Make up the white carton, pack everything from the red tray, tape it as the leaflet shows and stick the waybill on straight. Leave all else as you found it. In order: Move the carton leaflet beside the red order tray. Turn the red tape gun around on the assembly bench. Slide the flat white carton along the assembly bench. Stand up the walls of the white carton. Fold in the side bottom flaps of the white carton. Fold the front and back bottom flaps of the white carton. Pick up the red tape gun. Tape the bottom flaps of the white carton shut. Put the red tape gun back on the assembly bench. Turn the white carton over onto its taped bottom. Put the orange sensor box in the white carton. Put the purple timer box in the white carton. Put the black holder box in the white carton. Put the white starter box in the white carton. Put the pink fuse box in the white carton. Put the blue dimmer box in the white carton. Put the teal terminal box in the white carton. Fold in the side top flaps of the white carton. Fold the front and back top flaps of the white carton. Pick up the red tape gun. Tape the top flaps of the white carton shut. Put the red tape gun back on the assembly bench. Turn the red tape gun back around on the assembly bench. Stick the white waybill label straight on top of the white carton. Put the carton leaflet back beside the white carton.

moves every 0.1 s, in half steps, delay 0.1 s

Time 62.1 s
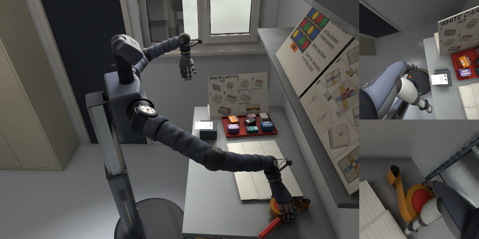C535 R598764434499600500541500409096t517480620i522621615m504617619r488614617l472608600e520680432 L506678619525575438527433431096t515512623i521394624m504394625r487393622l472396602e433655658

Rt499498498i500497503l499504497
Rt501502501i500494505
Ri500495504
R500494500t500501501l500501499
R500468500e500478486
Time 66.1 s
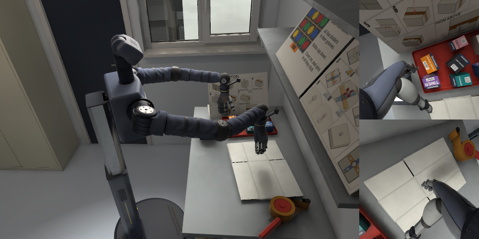C535 R590743530479582554529557423096t515476617i521617617m504617618r488618615l472613596e530676472 L564737599524574437526433430096t515512623i521394624m504394625r487393622l472396602e479676625

B500500466
R501500494 L501498494 B500500450
R501500490 L503498490 B500500439
B500500433
B500500433
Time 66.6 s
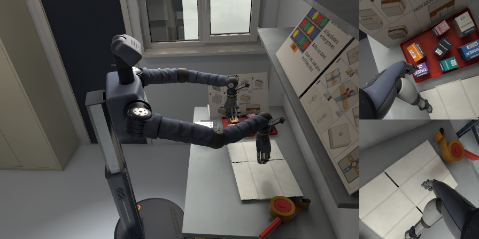C535 R589743497490582556514557419096t515476617i521617617m504617618r488618615l472613596e520676452 L576737570512574434513433427096t515512623i521394624m504394625r487393622l472396602e498676611

R498498502 L498500502 B500500439
B500500450
B500500465
R499500504 L499500504 B500500482
R501500506 L499500506
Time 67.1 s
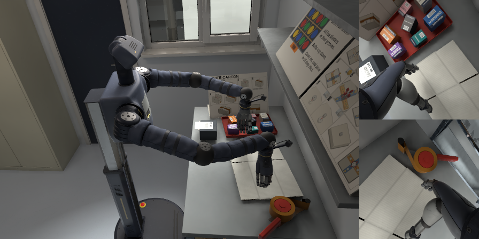C535 R583742470499582558501558418096t515476617i521617617m504617618r488618615l472613596e508676436 L582737544501575433501433426096t515512623i521394624m504394625r487393622l472396602e512676597

L499500508
hold
hold
hold
hold
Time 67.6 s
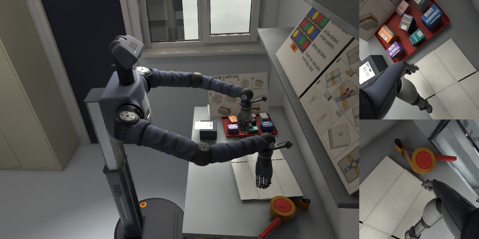C535 R584742470499582557501557418096t515476617i521617617m504617618r488618615l472613596e508676436 L582737545501574433501433426096t515512623i521394624m504394625r487393622l472396602e511676597

Rt500501501i500499501m500500501
Rt500504502i500496503m500498502r499499501 L500500502
Rt500507504i500492505m500494504r499496503l500499501
Rt501510505i500490505m500491505r500492505l500496503
Ri500492504m500491505r500491505l500493505
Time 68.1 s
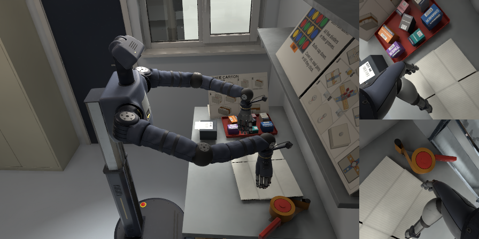C535 R584742470499582557501557418096t515481619i521612621m504614621r487616616l472612597e508676436 L582737545501574433501433426096t515512623i521394624m504394625r487393622l472396602e511676597

Rt500505503r500493504l500493505
hold
hold
Lt507503499
Lt520514494
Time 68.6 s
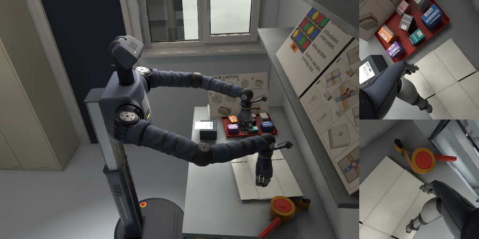C535 R584742470499582557501557418096t515488623i521606624m504606625r487607621l472605602e508676436 L582737545501574433501433426096t516513623i521394624m504394625r487393622l472396602e511676597

Lt518517492
Lt516513492
Lt519508492
Lt518505492
Lt516502494
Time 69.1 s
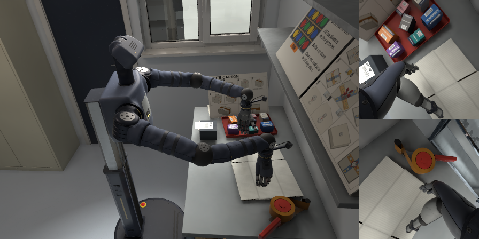C535 R584742470499582557501557418096t515487623i521606624m504606625r487607621l472605602e508676436 L582737545501574433501433426096t545526615i521394624m504394625r487393622l472396602e511676597

Lt516502492
Lt514500493
Lt516499492
Lt515498492
Lt513498492
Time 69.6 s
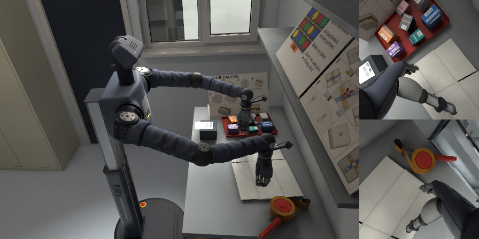C535 R584742470499582557501557418096t515487623i521606624m504606625r487607621l472605602e508676436 L582737545501574433501433426096t569527603i521394624m504394625r487393622l472396602e511676597

Lt515497490
Lt515496489
L498498500t513496490
Lt514496487
Lt513495486
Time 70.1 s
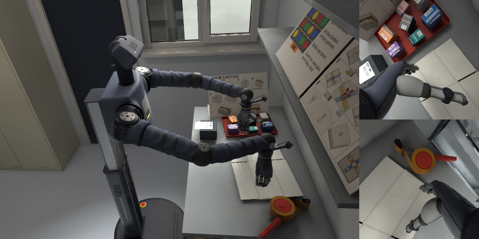C535 R584742470499582557501557418096t515487623i521606624m504606625r487607621l472605602e508676436 L582737545501574433501433426096t592521588i521394624m504394625r487393622l472396602e511676597

Lt512495485
Lt511496483
Lt509495486
Lt508495488
L498500500t507494487
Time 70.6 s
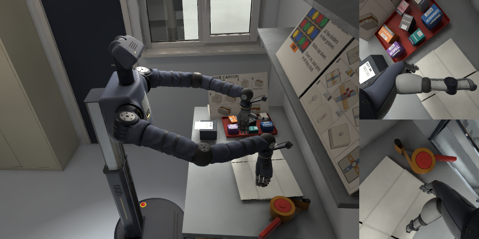C535 R584742470499582557501557418096t515487623i521606624m504606625r487607621l472605602e508676436 L582737545501574433501433426096t612510564i521394624m504394625r487393622l472396602e511676597

Lt507494484
Rt517495498 Lt506495482
Rt518485493 Lt505494484
Rt518484492 Lt504493484
Rt517489492
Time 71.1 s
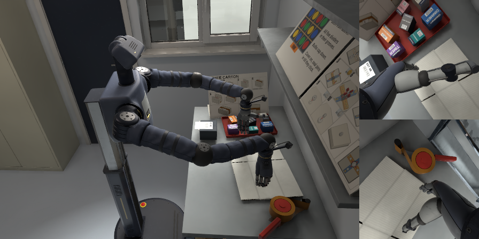C535 R584742470499582557501557418096t530478619i521606624m504606625r487607621l472605602e508676436 L582737545501574433501433426091t621501542i521394624m504394625r487393622l471396602e511676598

Rt516495494 Lt501497493
Rt517496493
Rt518497492
Rt518499492
Rt517500491
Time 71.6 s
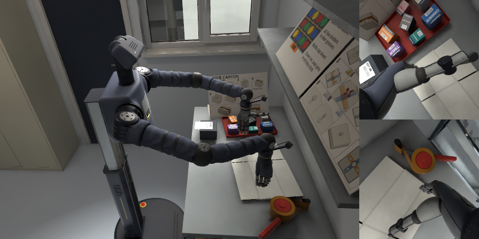C535 R584742470499582557501557418096t561476610i521606624m504606625r487607621l472605602e508676436 L582737545501574433501433426087t622496533i521394624m504394625r487393622l471397603e511676598

Rt517498489
Rt515498488
Rt514500490
Rt514501487
Rt514502487
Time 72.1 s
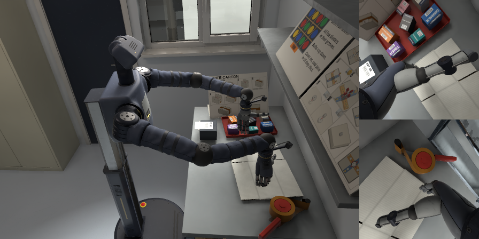C535 R584742470499582557501557418096t583478597i521606624m504606625r487607621l472605602e508676436 L582737545501574433501433426087t622496533i521394624m504394625r487393622l471397603e511676598

Rt516503483
R498498502t517506481
Rt513506484
Rt511505484
Rt509504483
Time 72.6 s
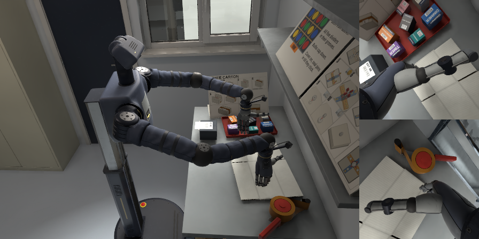C535 R583742470499582557501557418096t607488573i521606624m504606625r487607621l472605602e508676436 L582737545501574433501433426087t622496533i521394624m504394625r487393622l471397603e511676598

Rt508505484
Rt507504482 L500500500
R498514498t506506483 L500522498
R499536496t505507483 L501552496
R499552496t504507483 L501572494
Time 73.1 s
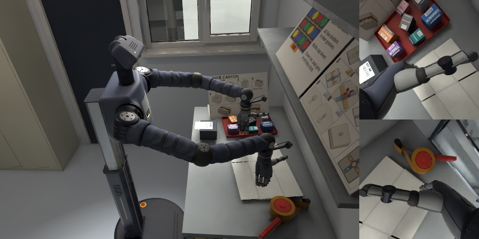C535 R583746470499582557501557418092t620499544i521606624m504606625r487607621l472604602e508678437 L582742544501574433501433426087t622496533i521394624m504394625r487393622l471397603e511679596

R501552496t502505489 L503572492
R501542496 L503558494
R500530498 L500538498
R498522500 L498524500
R498520502 L498520502
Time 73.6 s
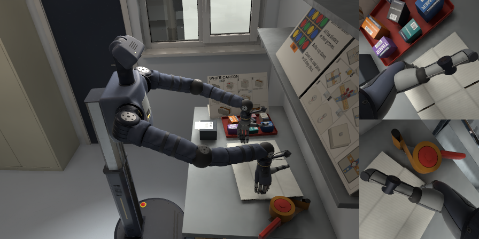C535 R583756469499582558501558418087t622504533i521606624m504606625r487607621l471603603e507683441 L582756543501574433501433426087t622496533i521394624m504394625r487393622l471397603e510685590

R500514500 L500514502
hold
hold
R490506501m500501500 L492506499
R478508501 L480508499500502500500
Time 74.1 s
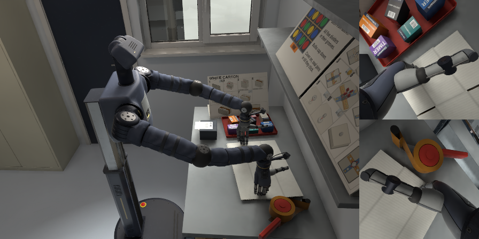C535 R583757469499582557502557418086t622504533i521606624m505605625r487607621l471603603e507683441 L582758544501574433501433426087t622496533i521394624m505395625r487393622l471397603e510686590

R457508503502502500500 L462506501
R443508505e472506434 L447506503e482504558
R435506504 L441504504m499497500
R433506503502502502500 L439504504498502502500
R435506502 L441504502
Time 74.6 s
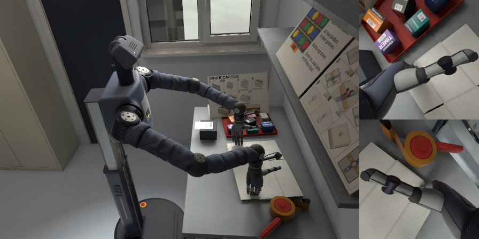C535 R570758470501582557501557418085t622504533i522605624m505604625r487607621l471603603e500685425 L569758544501575434499434425086t622496533i521395624m505396626r487393622l471397603e505687604

R435506502502502502500 L441504502
R436506500 L441504501499502504500
R434506498502504502500 L442504499
R434506496 L444504495500502502500
R436506494504504502500i499501500 L444504493498504502500
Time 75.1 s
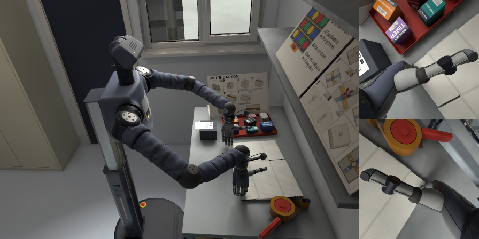C535 R554758470502583556500556417086t622504533i522604625m505605625r487607621l471603603e492686414 L554758544499575434499434425086t622496533i522395624m504395626r487393622l471397603e500688613

R437504492e469496462 L447504491498504502500e485500524
R437502490502504502500e469492462 L447504489e487498521
R440498484 L451500486500504500500
R442500480502504502500 L454500480
R453500476 L461500475500504500500
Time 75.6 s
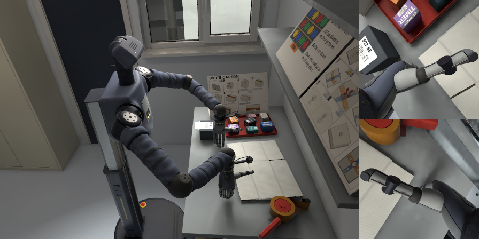C535 R539758467503582557497557418086t622504533i521604625m504606625r487607621l471603603e483685404 L542758541497575434496434425087t622496533i521394624m504393626r487393622l471397603e497689618

R462500469500502500500 L470500468
R468500464500504500500 L476498465500504502500
R471500462 L479500461500504502500
R473500462500502502500 L481500459500504500500
R474496464500502502500 L485496464
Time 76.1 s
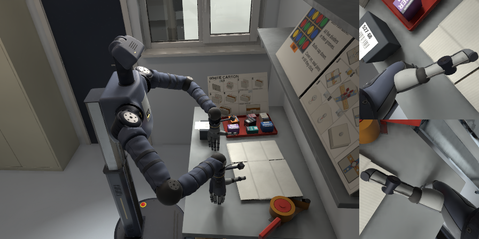C535 R529758458505582557494558418086t622504533i521604625m504606625r487607621l471603603e474682396 L535759532495575434495433426087t622496533i521394624m504393626r487393622l471397603e498691613

R487472474500502500500 L492472481498502500500
R502450482 L504448502496500501500
R522450471 L526446532492500501500e496468532
R536466452 L544458552486500500500e486470545
R544476439 L555468561482500502500e480476546
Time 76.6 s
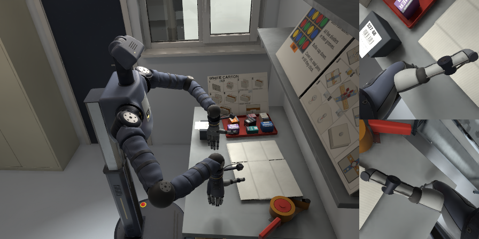C535 R531749448505582557493557418086t622504533i521604625m504606625r487607621l471603603e470677392 L538748534494571429494429430087t622496533i521394624m504393625r487393622l471397603e498686618

R542482443 L553472559482500502500
R527488463 L536482537
L510494513496500499500
R500500498
hold
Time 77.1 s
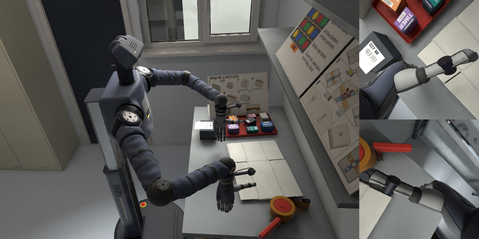C535 R537746440505582557493558419086t622504533i521604625m504606625r487607621l471603603e470675391 L545744542494564424494423436087t622496533i521394624m504393625r487393622l471397603e495684623

hold
hold
L500502500
R500502502
L500502500
R500500500
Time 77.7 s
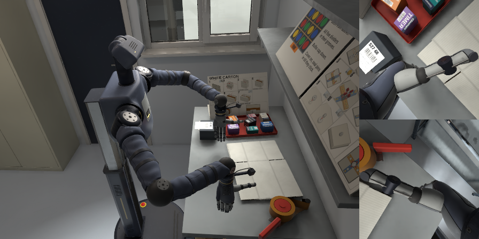C535 R537747440505582557493557418086t622504533i521604625m504606625r487607621l471603603e470675391 L545744542494564424494423436087t622496533i521394624m504393625r487393622l471397603e495684623

hold
hold
R550496523498496500500e547504528 L541484509518498500500
R599494545494494501500 L584472519536494501500
R628494557492492501500 L608478522544492500500
R628496555492492501500 L610498522545492498500
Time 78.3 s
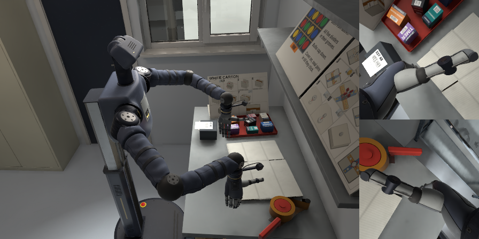C535 R553746447502584555496555416086t622504533i521604625m504606625r487607621l471603603e485677402 L559741546496578438497438422088t622496533i521394624m504393625r487393622l471397603e504679612

R618492554492492499500 L602512521543492497500
R606492552492492499500 L590524522541492497500
R578516538494494497500 L566546517533492498500
R548548522e534512567 L541568509521496497500
R521568509498500498500 L518578504510498497500
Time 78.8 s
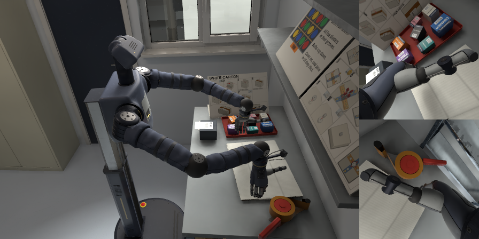C535 R577750458499586551501551414086t622504533i521604625m504606625r487607621l471603603e503679427 L580752551499593464501464407088t622496533i521394624m504393625r487393622l471397603e513679585

R506566503 L506570501
R498552500 L500554500
R498536500 L498536500
R500520500 L500518500
L500508502
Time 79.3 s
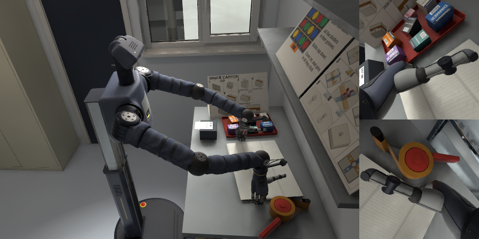C535 R578762458500586550501550414086t622504533i521604625m504605625r487607621l471603603e504685432 L581764551500594466502466406087t622496533i521394624m504394625r487393622l471397603e512685577

hold
hold
R499502510 L501504490
R499502520 L501504480m500499500
R501504526 L501502474
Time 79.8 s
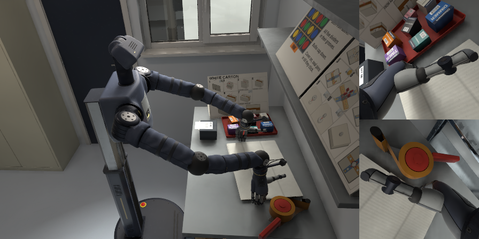C535 R578762460500587550501550413086t622504533i521604625m504606625r487607621l471603603e504685433 L581764550501594466502466406088t622496533i521394624m504392625r487393622l471397603e512685575

R497504524 L497504477
R484502518502498500500 L484504484e502496518
R470502510i500498501 L465504489498498500500i500502501m500503501
R463504507502498500500m499499501 L453502492m499505501
R459504505502498502500i500496502 L451502492496498501500
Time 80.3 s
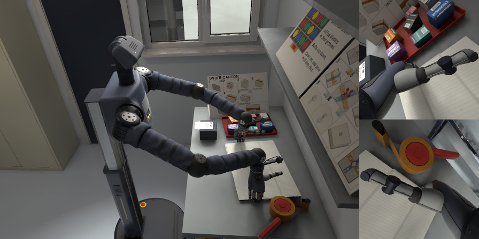C535 R572762462500587549503549413089t622504533i521609623m505607625r487607621l471603603e502686429 L574764547502595468502467405091t622496533i522391623m504390624r487393622l471397603e512685581

R459504505504496502500i500495502 L452502494496498501500
R463504505e482496467 L457502492
R475504507 L473502492498498502500
Rm499500500 L489502493
hold
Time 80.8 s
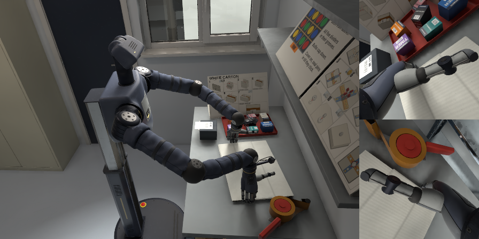C535 R566762462498587549504549413089t622504533i521608623m505607625r487607621l471603603e499685423 L567764547502595468504467406091t622496533i522391623m504390624r487393622l471397603e510685589

Rm499500500 Lm500505501
R495502505 L493502491
R478502501504498501500m499501500 L471502488
R458504497504496501500i500496501 L450502483496498501500
R446504495502494500500 L436502482496496501500
